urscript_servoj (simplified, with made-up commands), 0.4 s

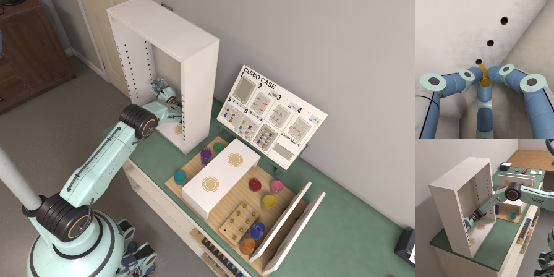R joints -10 60 67 106 73 -48, 647 361 166, 22 98 0, 98 -22 0, 7, tips 0 -12 146, 10 6 146, -10 6 146. Torso joints 264. Base. Camera 57 -450 1071, 46 34 -82, 67 -74 7
servoj([-0.1816, 1.0416, 1.1743, 1.8471, 1.2797, -0.8411])
rq_move(242)
set_thumb([0.000, -0.012, 0.146])
set_index([0.010, 0.006, 0.146])
set_middle([-0.010, 0.006, 0.146])
set_torso([0.264])
set_base([0.000, 0.000, 0.0000])

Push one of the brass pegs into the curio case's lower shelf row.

servoj([-0.1866, 1.0444, 1.1738, 1.8550, 1.2736, -0.8463])
rq_move(216)
set_thumb([0.000, 0.011, 0.131])
set_index([-0.019, -0.012, 0.120])
set_middle([0.020, -0.011, 0.120])
